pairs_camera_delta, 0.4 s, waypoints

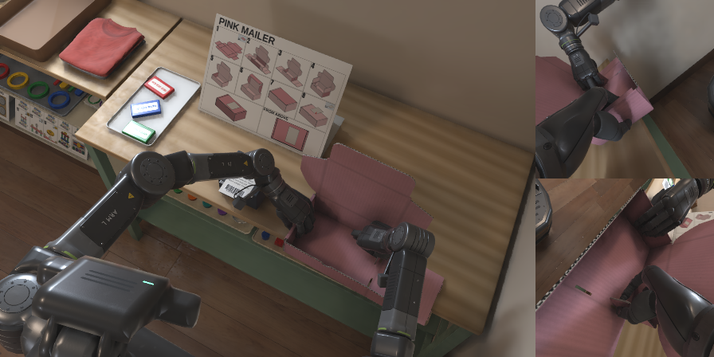R 278 193 1256, 30 44 84, -79 -38 48, 28, tips 12 27 125, 20 39 114, 0 100 124, -9 36 101, -28 74 109. L 70 135 1288, 11 60 79, -82 -40 42, 3, tips 16 -43 122, 22 -61 126, 4 -61 124, -12 -61 121, -27 -61 109. Base. Camera 1924, 1 -54 -84

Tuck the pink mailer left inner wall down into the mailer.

R: position x=+2 y=+11 z=+8 rotation rx=-2.3 ry=+0.6 rz=-1.0 grip=-15 thumb thumb_x=+1 thumb_y=+17 thumb_z=-5 index index_x=+1 index_y=-6 index_z=-4 middle middle_x=+8 middle_y=-5 middle_z=+2 ring ring_x=+1 ring_y=-5 ring_z=-7 little little_x=+0 little_y=-1 little_z=+0 | L: position x=-1 y=-1 z=+3 rotation rx=+0.2 ry=-0.3 rz=-0.1 grip=-3 thumb thumb_x=+0 thumb_y=-22 thumb_z=-11 index index_x=-2 index_y=+22 index_z=-9 middle middle_x=+1 middle_y=+9 middle_z=-4 ring ring_x=+0 ring_y=+3 ring_z=-1 little little_x=+1 little_y=+2 little_z=-1 | base forward=-2 left=+46 turn_left=+0.1
